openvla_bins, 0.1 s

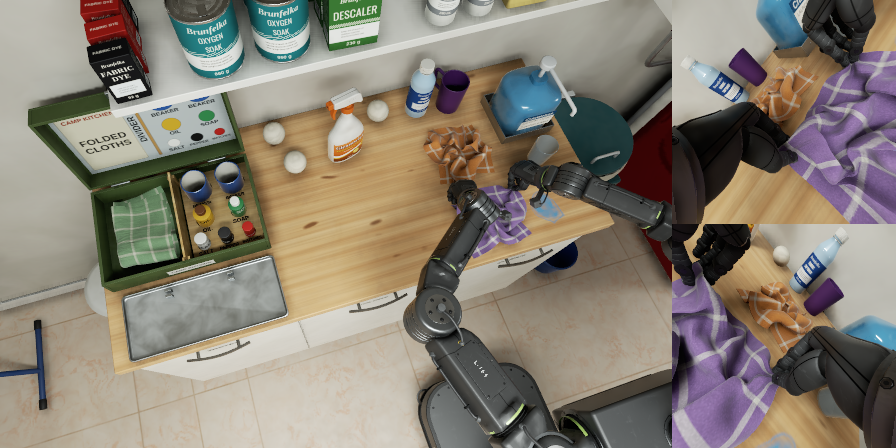R 483 -106 1264, -1 36 93, -53 -80 30, 0, tips 13 31 104, 17 38 104, 5 39 106, -10 39 102, -23 40 92. L 341 -60 1243, -1 36 93, -5 93 -36, 0, tips 12 -27 104, 17 -39 104, 2 -39 106, -11 -38 102, -23 -40 92. Base. Camera 2077, 1 -37 -93

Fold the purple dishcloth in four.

128 128 128 128 128 128 0 128 128 128 128 128 128 128 128 128 128 128 128 128 128 128 128 128 128 128 128 128 0 128 128 128 128 128 128 128 128 128 128 128 128 128 128 128 128 128 128
